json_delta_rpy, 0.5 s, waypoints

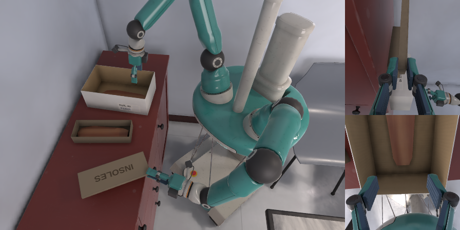R 357 -378 170, 7 -8 -99, -75 -67 0, 76. L 562 12 55, 47 -89 -1, 0 -1 100, 13. Camera 744 375 910, -39 -49 -78, -78 62 0

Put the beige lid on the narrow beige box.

{"right": {"position": {"x": 0.0, "y": -0.1, "z": -0.1}}, "left": {"position": {"x": -11.4, "y": -100.9, "z": 43.5}, "rotation": {"roll": 4.0, "pitch": 1.0, "yaw": -11.2}, "grip": 0.11}}
